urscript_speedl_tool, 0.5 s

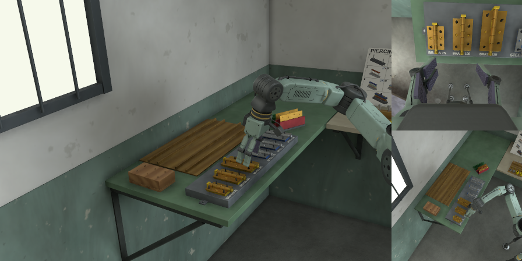R 140 618 1260, -22 96 14, 55 0 84, 85. Base. Camera 768, -2 38 92, 100 6 0

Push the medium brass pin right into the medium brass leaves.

halt
